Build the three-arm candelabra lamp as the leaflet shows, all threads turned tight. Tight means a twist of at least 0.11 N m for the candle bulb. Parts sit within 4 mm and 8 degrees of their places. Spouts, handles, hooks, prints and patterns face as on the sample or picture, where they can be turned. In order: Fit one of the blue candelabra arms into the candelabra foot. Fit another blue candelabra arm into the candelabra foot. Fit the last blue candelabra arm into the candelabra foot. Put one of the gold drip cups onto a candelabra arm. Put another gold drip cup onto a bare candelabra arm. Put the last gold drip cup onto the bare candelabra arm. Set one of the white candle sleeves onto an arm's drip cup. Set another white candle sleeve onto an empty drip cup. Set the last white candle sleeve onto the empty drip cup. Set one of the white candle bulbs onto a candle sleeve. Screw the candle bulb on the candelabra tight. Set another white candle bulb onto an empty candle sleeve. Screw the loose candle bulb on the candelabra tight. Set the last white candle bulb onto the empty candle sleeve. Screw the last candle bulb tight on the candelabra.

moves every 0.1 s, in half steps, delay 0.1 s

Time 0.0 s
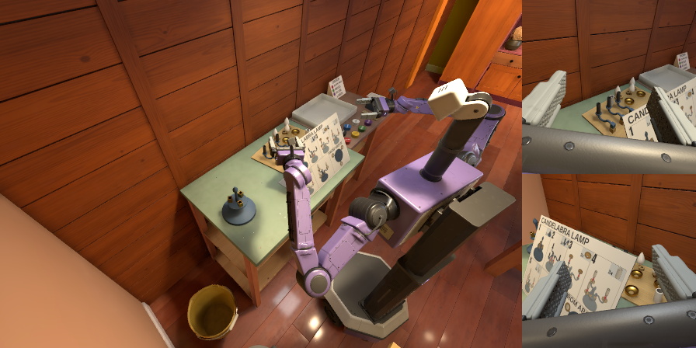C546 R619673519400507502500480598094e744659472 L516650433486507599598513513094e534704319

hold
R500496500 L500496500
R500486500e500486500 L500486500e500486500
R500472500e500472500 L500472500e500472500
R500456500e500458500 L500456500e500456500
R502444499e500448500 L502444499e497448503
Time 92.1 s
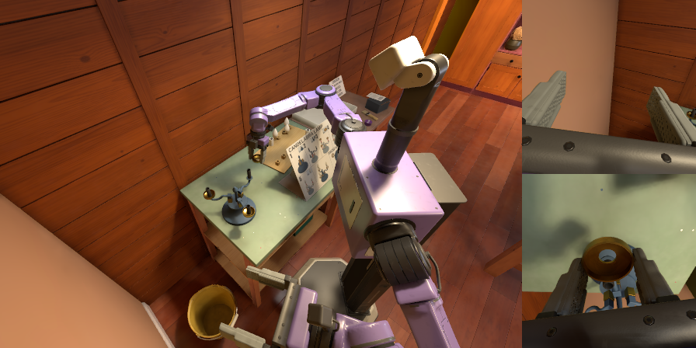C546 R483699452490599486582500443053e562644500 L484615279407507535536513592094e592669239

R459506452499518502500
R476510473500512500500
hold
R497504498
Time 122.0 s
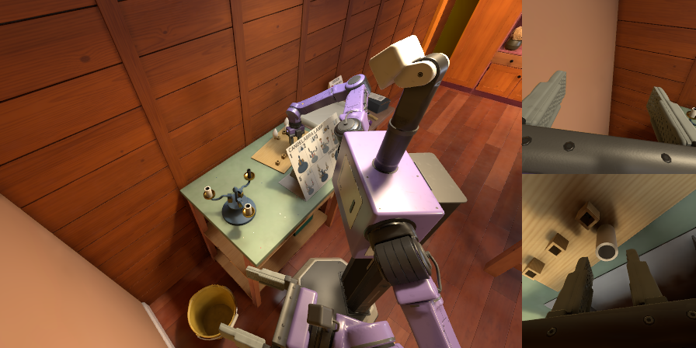C546 R543732518506598484593500537040e603632497 L484615279407507536536513592094e593669239

R498522499
R498540499501498498500
R497550500
R499546502
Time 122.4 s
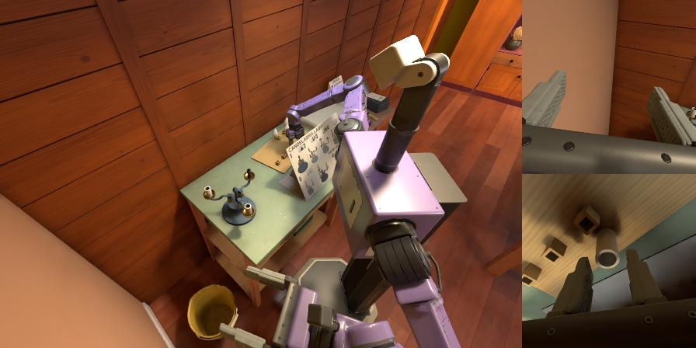C546 R542740518507598484592499538040e600635498 L484615279407507536536513592094e593669239

R499534502
hold
R501506498
hold
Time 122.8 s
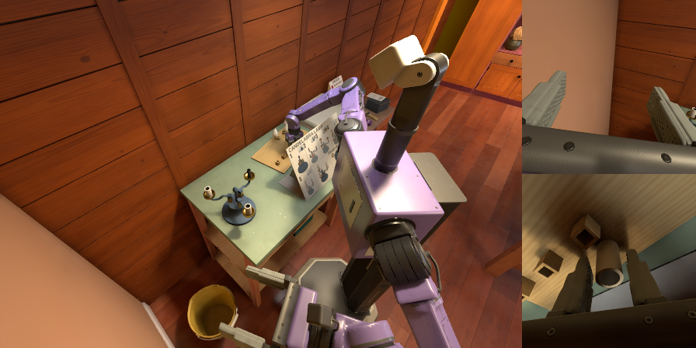C546 R542743518507599484592499538040e598636499 L484615279407507536536513592094e593669239

hold
hold
R500500500500500500484
hold
R500500500
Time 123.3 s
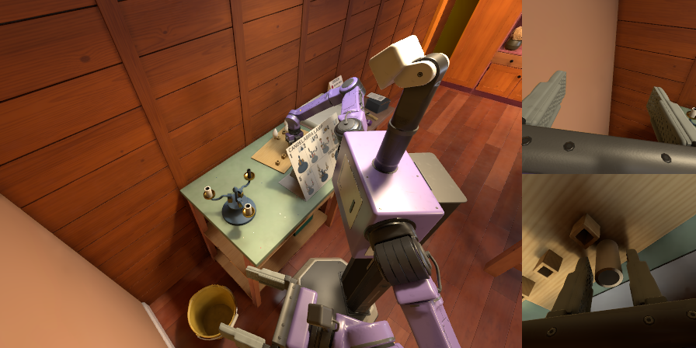C546 R543743518507599484592499538026e598636499 L484615279407507536536513592094e593669239

hold
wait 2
R498494499500500500497
R495484496500502500500
R487466484500510500500e512482494
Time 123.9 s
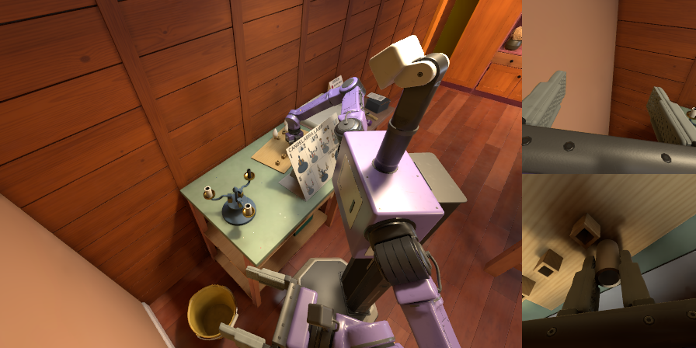C546 R542742518507599484593499538026e599636499 L484615279407507536536513592094e593669239

R476452473500518500500
R460438453500528500500
R444432438500534500500
R433434424499538502500
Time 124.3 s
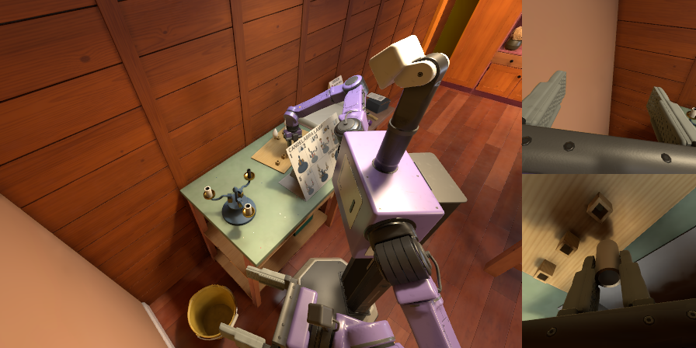C546 R536732511504599484597499523026e601633497 L484615279407507535536513592094e593669239

R425438418499540502500
R422444415500542500500
R420446414500544500500
R422446412500544500500e468512511
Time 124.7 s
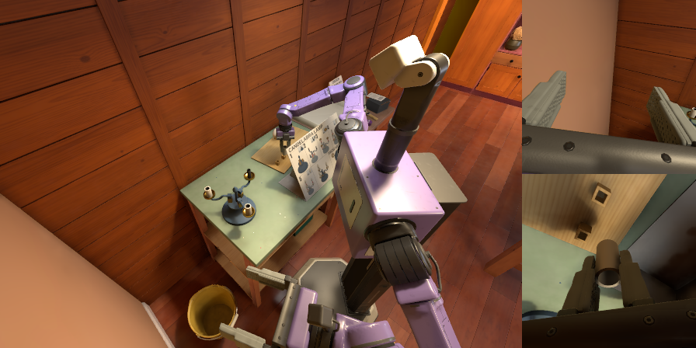C546 R522721496500599484600500497026e599634498 L484615279407507535536513592094e593669239

R422446412499542502500e463512511
R422446412499542502500e454516512
R422448412497542500500e442522512
R420446414500544500500
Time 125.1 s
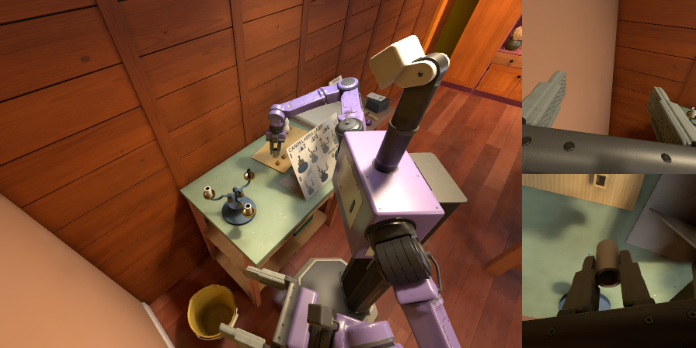C546 R508711480495599484596500471026e591637500 L484615279407507535536513592094e593669239

R420446414500544500500
R422446415500544500500
R423448414499542502500
R422454412499542502500
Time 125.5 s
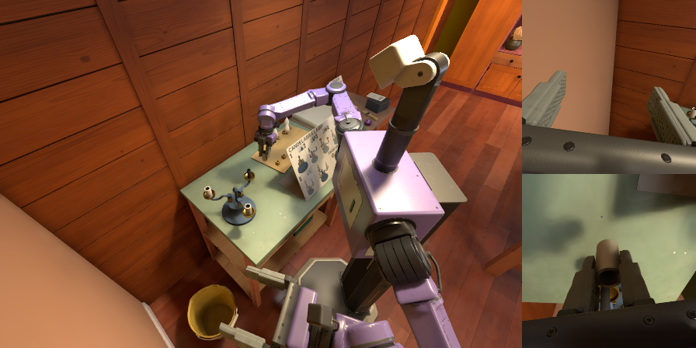C546 R493701464491599486584500446026e577642502 L484615279407507535536513592094e593668239

R422460415499542502500
R430472424500538500500
R441486436500532500500
R459498455500522500500
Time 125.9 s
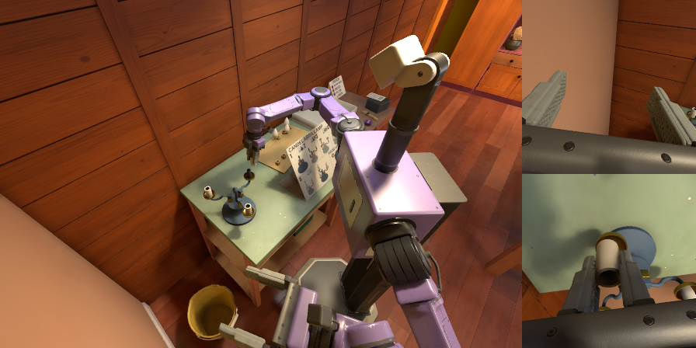C546 R480696450488599489569500428026e559646499 L484615278407507535536513592094e593668239

R476504473499514502500
hold
R498502496
hold
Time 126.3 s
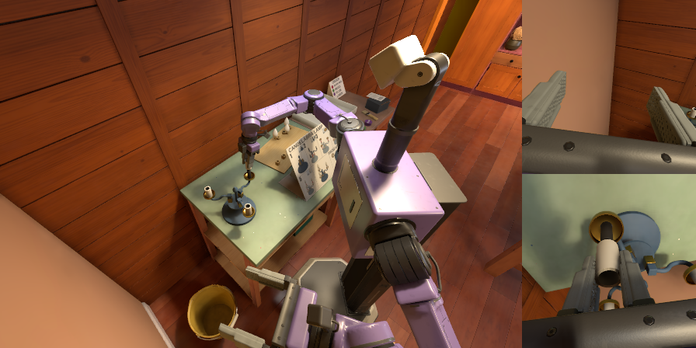C546 R477696446487599489564500423026e555647497 L484615279407507536536513592094e593668239

hold
hold
R499504502
R499510502
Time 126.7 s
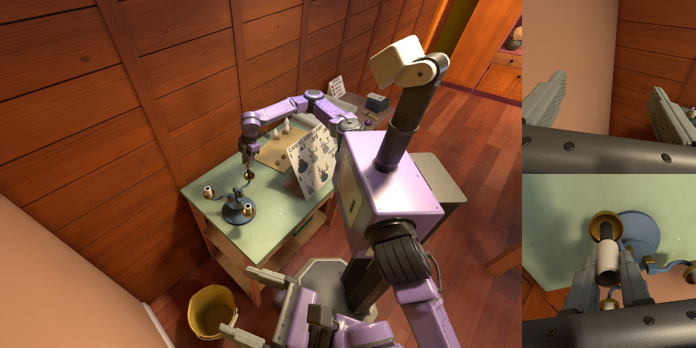C546 R477696446487599489564500424026e555647497 L484615278407507536536513592094e593669239

R499518502497500500500
R500526500e503514500
R500540500
R500550500
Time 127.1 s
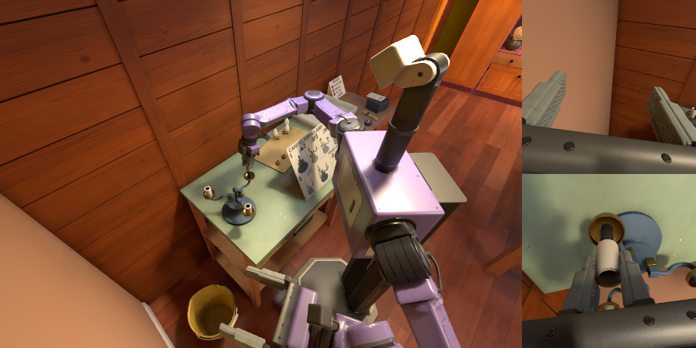C546 R477702446487598488564499424026e555649497 L484615279407507536536513592094e592669239

R500556500
R500554500
R500542500
R500526500
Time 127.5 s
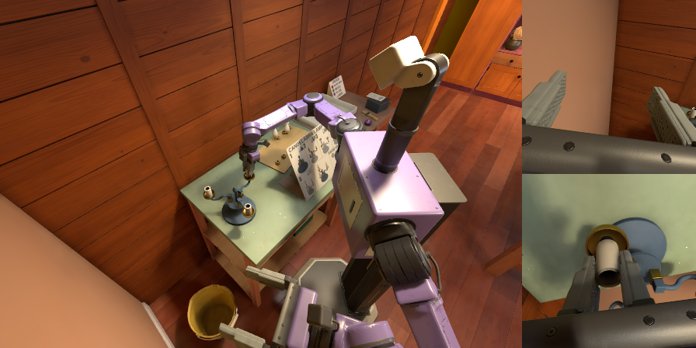C546 R477710446487598488564499424026e555651497 L484615279407507536536513592094e592669239

hold
hold
hold
R502500501500500500514
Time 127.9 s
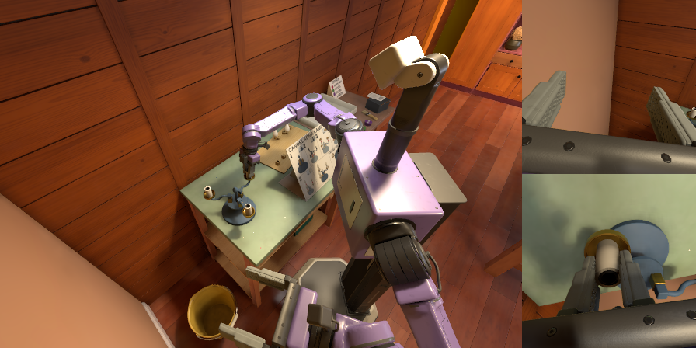C546 R477712446487598488564499424026e555651497 L484615279407507536536513592094e592669239

hold
R500500500
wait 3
R500492500500500500507
R502484501
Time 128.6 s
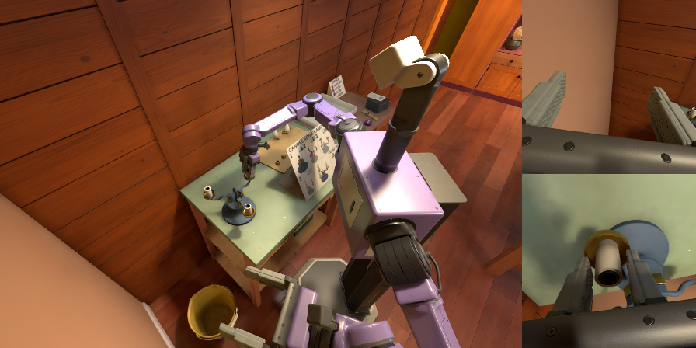C546 R477712446487598488564499424040e555651497 L484615279407507536536513592094e592669239

R505470507502500501500
R512462514504496501500
R527456534507492501500
R542462556510486500500
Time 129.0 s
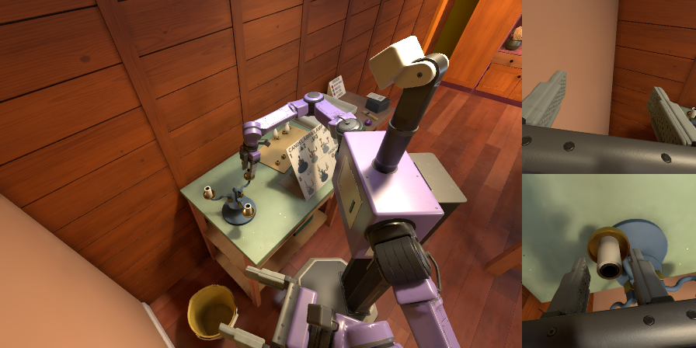C546 R478706448486598489565501424047e558649498 L484615279407507536536513592094e592669239

R559476583514480501500
R570492602519476502500
R575504611520474501500
R575512615520474501500
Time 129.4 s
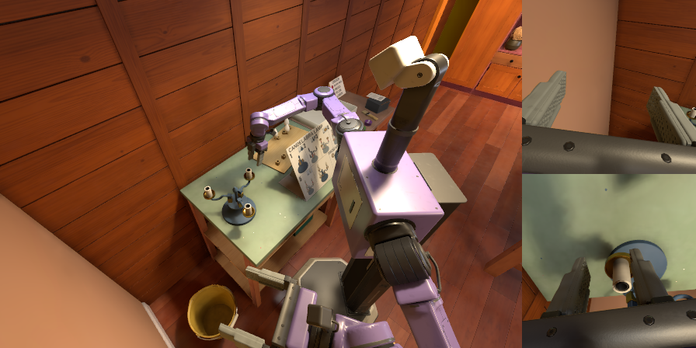C546 R489703463486599497574509434047e575643501 L484615279407507536536513592094e592669239

R573516617521474499500e598464496
R569518619521474499500e594462491
R567518622520474498500e581460485
R564518622520474498500
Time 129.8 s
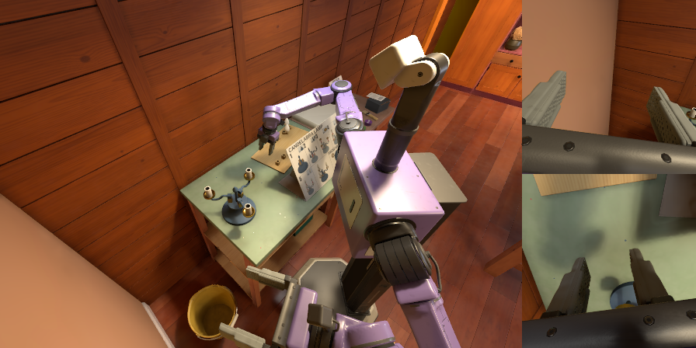C546 R502705484485599507584516448047e592637500 L484615279407507536536513592094e593669239

R563516624521474496500
R560516624521474496500
R556516626522474495500e542474482
R552516628522474495500
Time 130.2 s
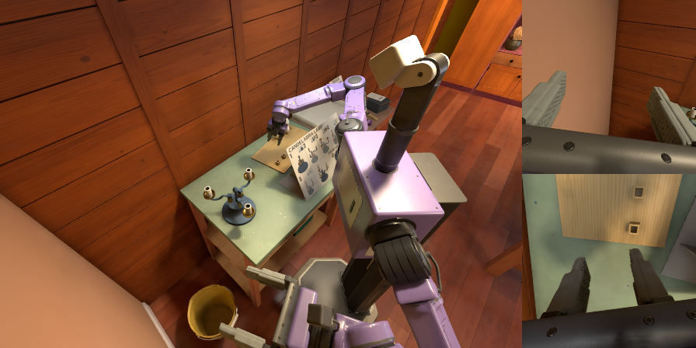C546 R513709507485598517592520465047e603632497 L484615279407507536536513592094e592669239

R551518629521474493500
R548518630521474493500
R544516632521476493500
R541516632521476493500e500498500
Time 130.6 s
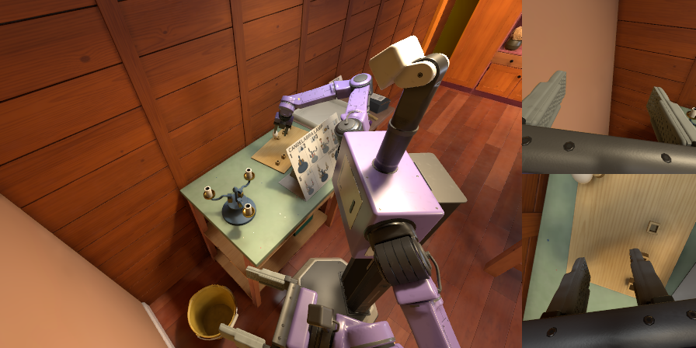C546 R522712530486595527597519484047e606631495 L484615279407507536536513592094e592669239

R535516633522476492500e488502506
R534518631520476491500e480508509
R530516633522476489500e472516513
R527518634522476489500e465522515
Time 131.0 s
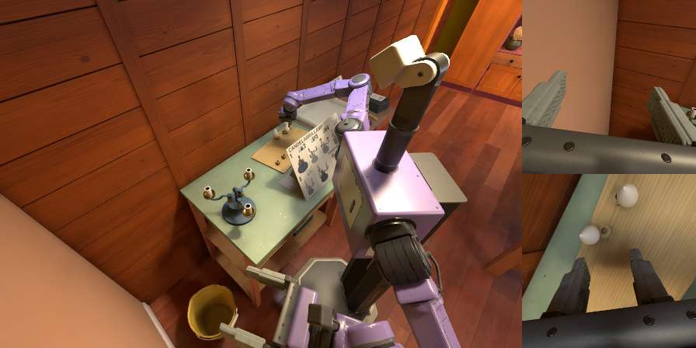C546 R529715555486592536599515501047e603632497 L484615279407507536536513592094e593669239

R524522634522476489500e456526516
R519528630522476489500
R516534615520478491500
R511536596517482491500
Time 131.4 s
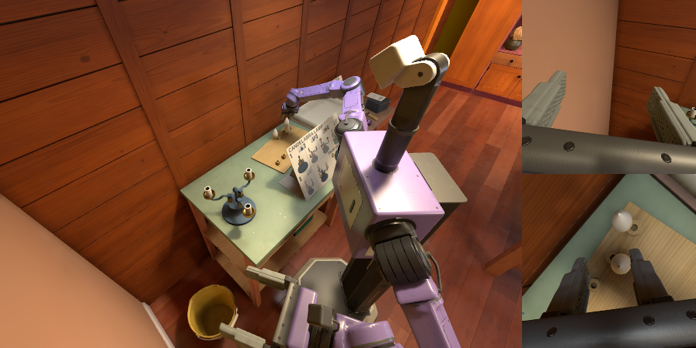C546 R534719579486588545598506518047e594638500 L484615279407507536536513592094e593669239

R505532568513488493500
R500524541509492495500
R498514519
hold
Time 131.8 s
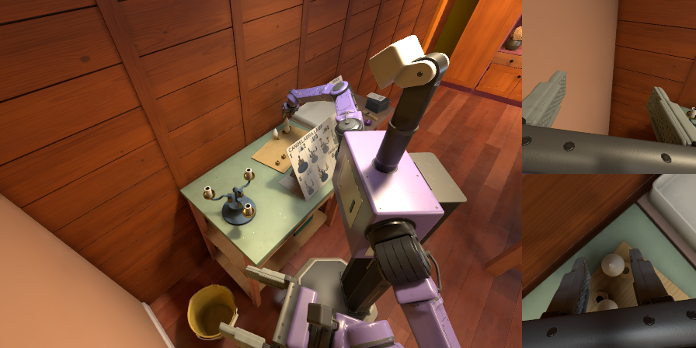C546 R535725591486585551597500526047e587642501 L484615279407507536536513592094e593669239

R497502500
hold
hold
hold
hold
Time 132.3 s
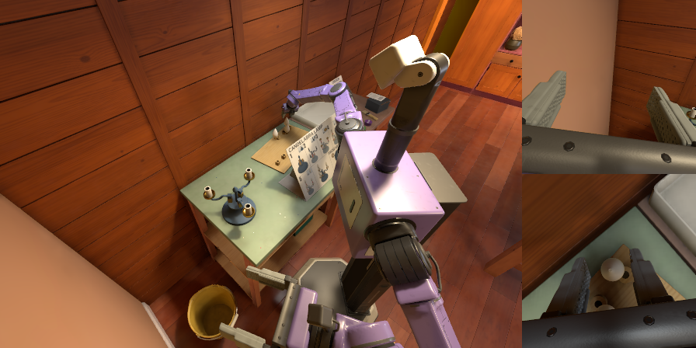C546 R535725591486585551597500526047e587643501 L484615279407507536536513592094e593669239

R498508499
R500520497500498500500
R500540497
R500558497
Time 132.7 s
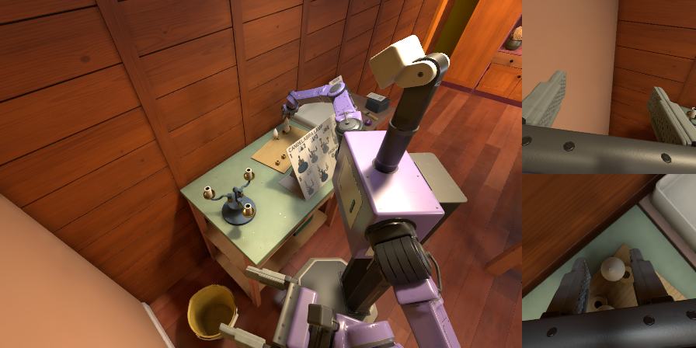C546 R535729591486585551596500526047e585644501 L484615278407507536536513592094e593669239

R500564497
R500560500
R500542500502500501500
R500526500
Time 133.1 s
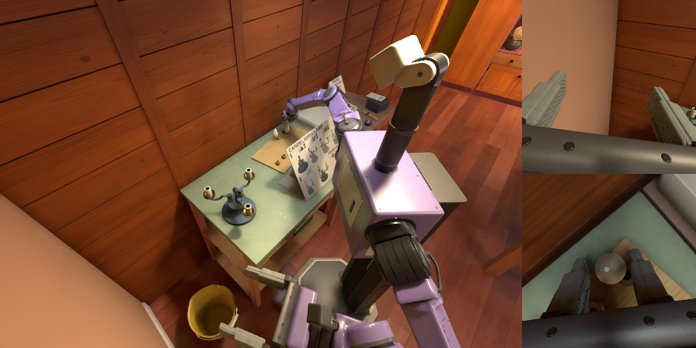C546 R535739591486585551596500527047e579647501 L484615279407507536536513592094e593669239

hold
hold
R501500498
hold
hold
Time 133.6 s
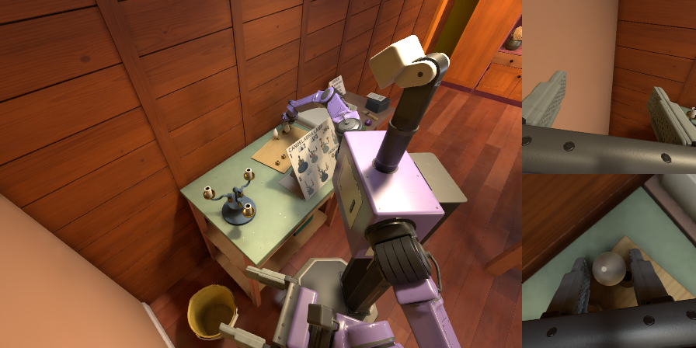C546 R535741590485585551596500527047e578648501 L484615279407507536536513592094e593669239

R500500500500500500484
hold
hold
hold
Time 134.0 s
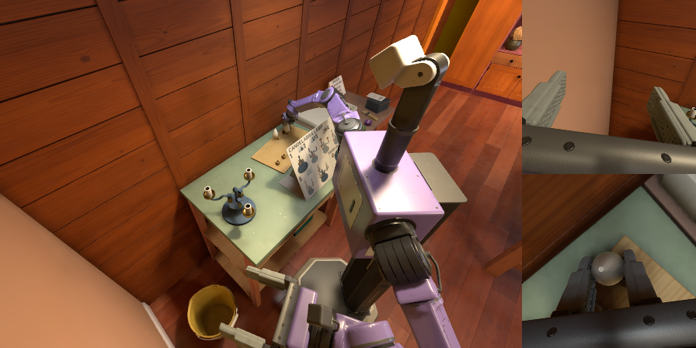C546 R535741590485585551596500527034e578648501 L484615279407507536536513592094e593669239

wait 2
R500492500500500500496
R500484500
R497466498500498500500
R492450491500496500500
R477432477500490500500
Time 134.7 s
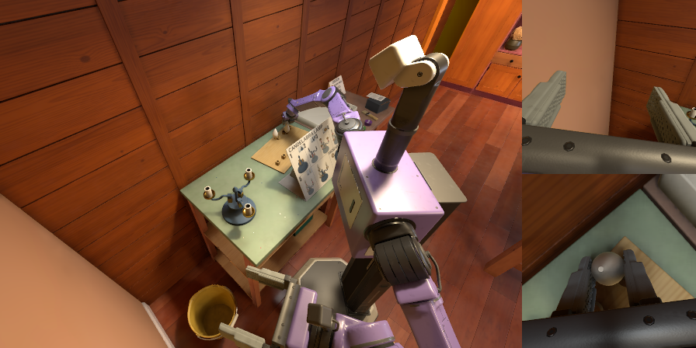C546 R534737590485585551596500527034e582646502 L484615279407507535536513592094e593669239

R464422461500484500500
R444424442500480500500e549466493
R427432424500476500500e536468493
R416448410497474500500
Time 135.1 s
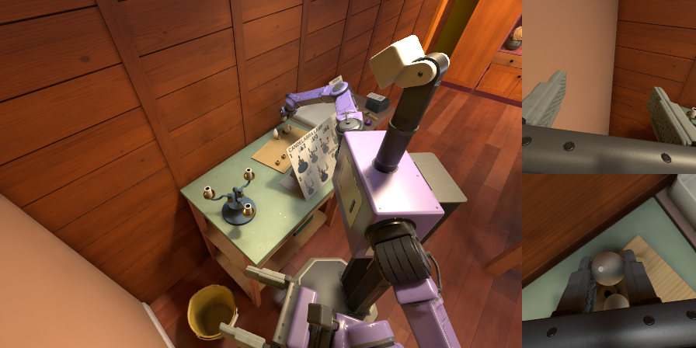C546 R527724583480584550593500536034e591640501 L484614279407507535536513592094e593668239

R412462402498474499500
R410470398498474499500
R410474395500474500500
R412476395499474502500
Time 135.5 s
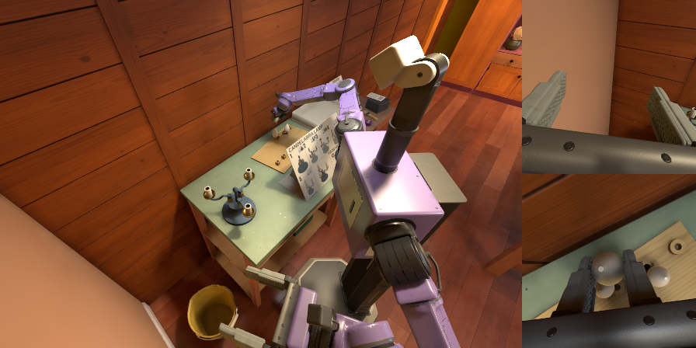C546 R511717565473585546586500551034e593638500 L484615279407507535536513592094e592669239

R414476393499474502500
R416478390497474500500
R416478390498474499500
R417478389500474500500
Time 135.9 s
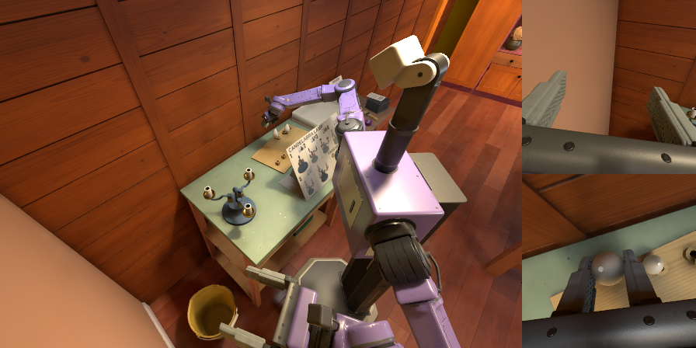C546 R496712545466585540577500564034e590639501 L484615279407507535536513592094e592669239

R420476388500474500500
R423476388500474500500
R424476386500474500500
R425478385500474500500
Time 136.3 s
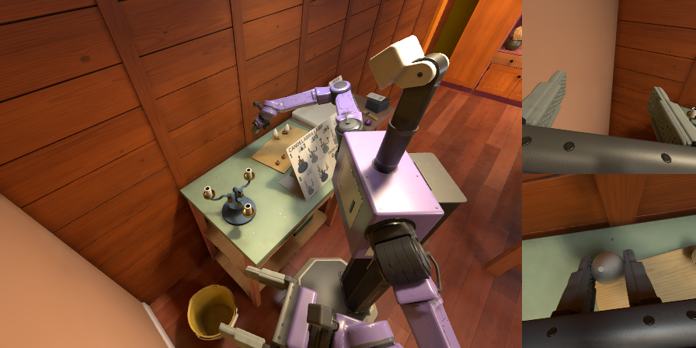C546 R481708525460585534565500576034e584641501 L484615279407507535536513592094e592669239

R427476383497474500500
R430476383497474500500
R432476383500474500500
R434476381500474500500
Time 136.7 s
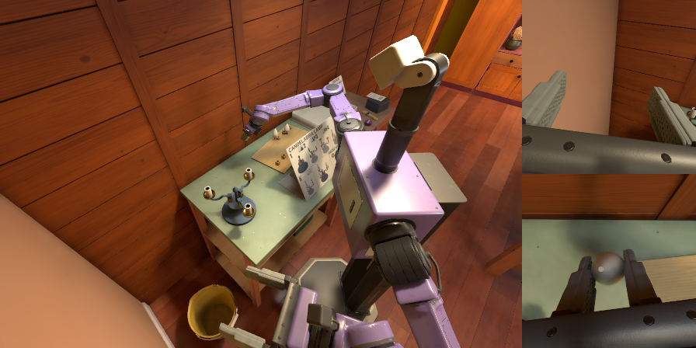C546 R468704504455585527552501586034e573644501 L484615279407507535536513592094e592669239

R435476379500474500500
R436476378500474500500e426522484 Le500498500
R438476379500474500500
R442478377500476500500
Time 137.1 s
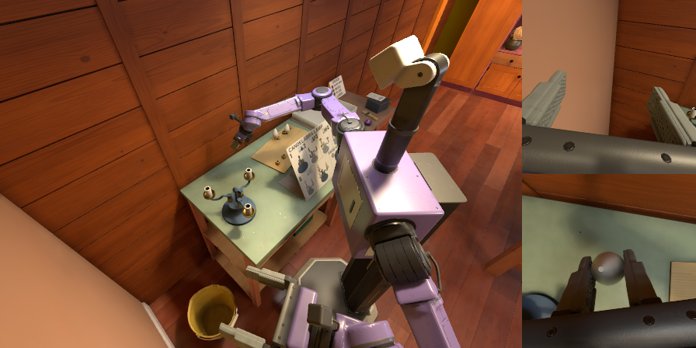C546 R456699482451585520537500593034e560648499 L484615279407507535536513592094e593668239

R442476377499476502500
R443476376499474502500
R444476374500474500500
R448476372500474500500e418510453
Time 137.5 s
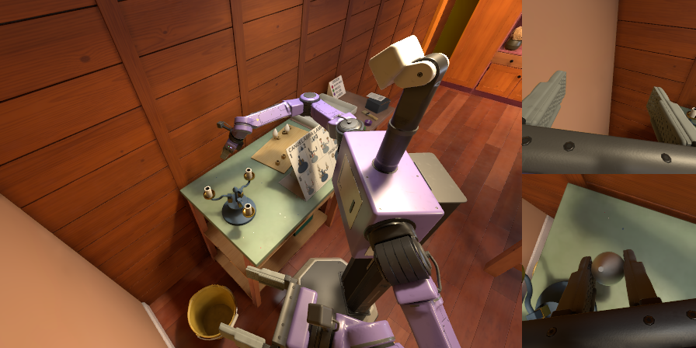C546 R446695460449585511522500598034e545650493 L484615279407507535536513592094e593668239

R450478373500474500500
R453484373500474500500
R454490377500474500500
R460500389499478502500
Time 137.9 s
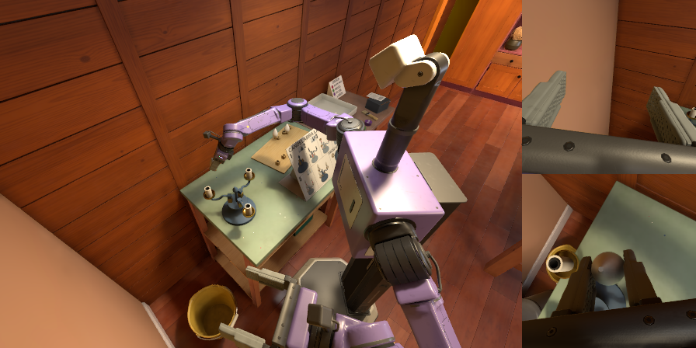C546 R436692436448586503506500600034e531651483 L484615279407507535536513592094e593668239

R468508408499480502500
R480514438499486502500
R490512464
R497508485500496500500
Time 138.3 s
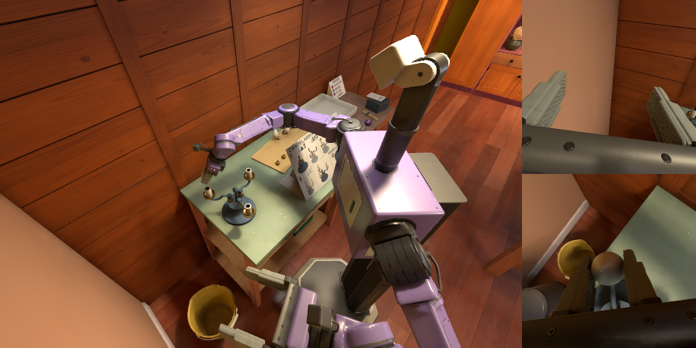C546 R431693421448585497495500600034e524652476 L484615278407507535536513592094e593668239

hold
hold
hold
R500504503
R500510503
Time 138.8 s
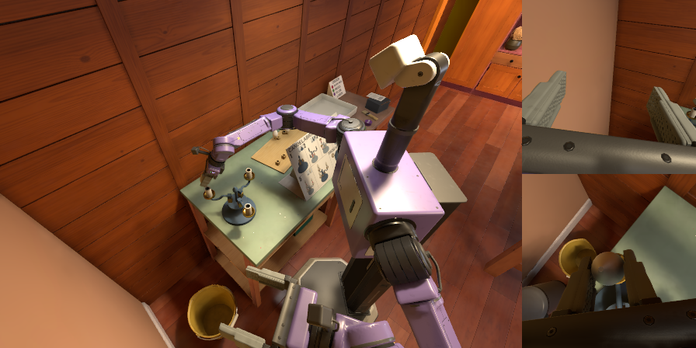C546 R431694420448585497493500600034e524652475 L484615279407507536536513592094e593668239

R502518504
R502522501499500502500
R502524501
R502522501e503518500
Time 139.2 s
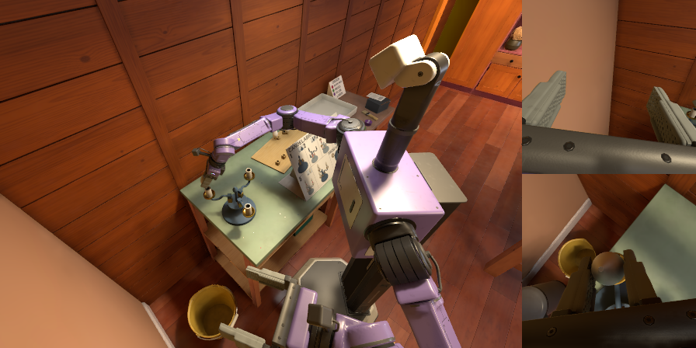C546 R431697420448585496493500600034e524654476 L484615279407507536536513592094e593668239

R502518501
R500512500
R500506500
hold
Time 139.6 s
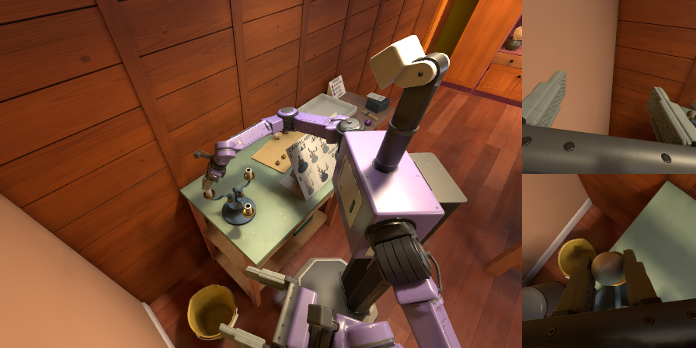C546 R431700420448585496493501600034e525656476 L484615278407507536536513592094e593668239

hold
R500504500502500494516
R502504501502500488500
R500502500502500478500
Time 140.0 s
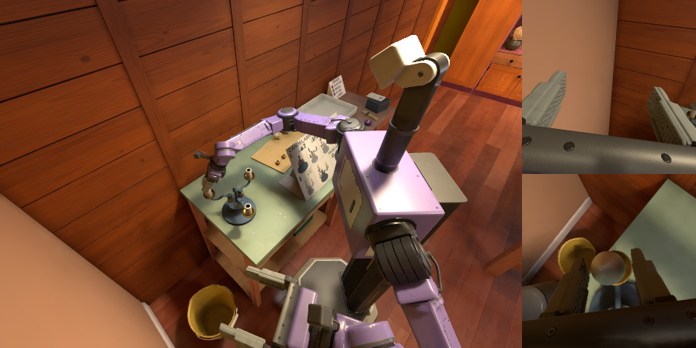C546 R431700420450587496493501600050e524655475 L484615279407507536536513592094e593668239

R502500501502500471500
R503500500503500464500
R503500500503500461500
R503500500504500460500
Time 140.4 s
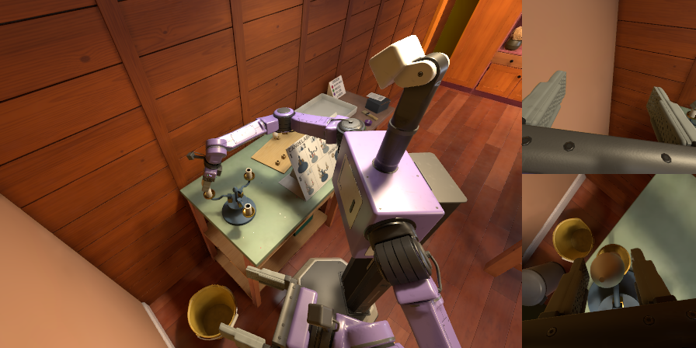C546 R431701420469595498494501600050e518651468 L484615279407507535536513592094e593668239

R503498500503500461500
R506498499503500461500
R506496499503500464500
R503496500502500471500
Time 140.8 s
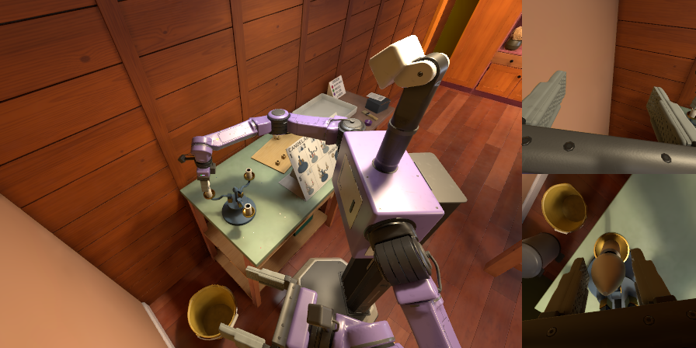C546 R432701420493600499494500600050e512647457 L484615279407507535536513592094e593668239

R503498500502492481500
R502498501502454491500
R502500501500412497500
R500500503498380499500
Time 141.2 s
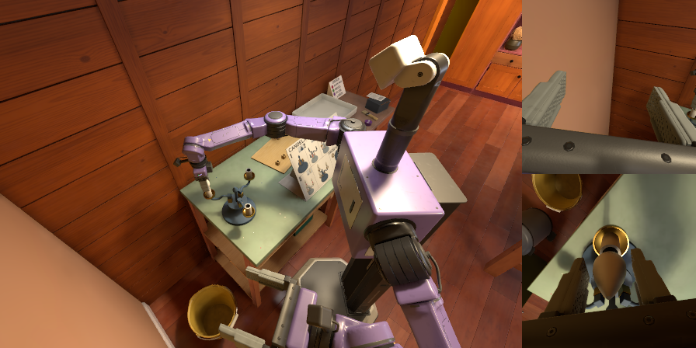C546 R432700420502600500469501595050e510644451 L484615278407507535536513592094e593668239

R500500500497370500500
R500498500497368500500
R500500500499368502500
R499500502499368502500
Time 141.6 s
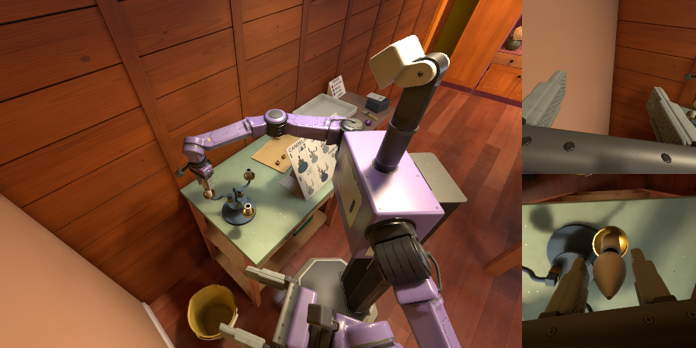C546 R432700420502600500409501542050e510642451 L484615278407507536536513592094e593668239

R500500500497368500500e500498500
R500500500498368499500
R500500500498368499500
R500500500497368500500
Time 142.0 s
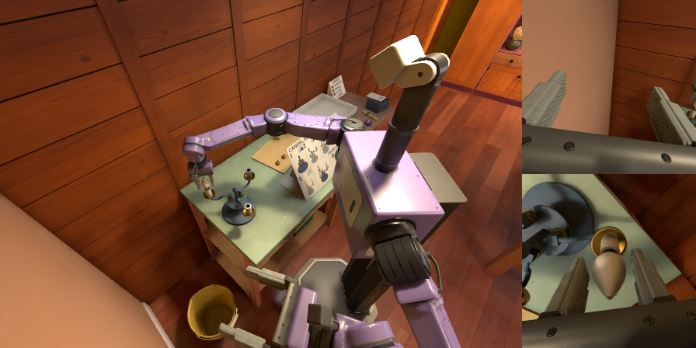C546 R432700420502600500412501452050e510641450 L484615279407507535536513592094e593668239

R500500500497376500500
R500498500499414502500
R502500501500458500500
R502500501
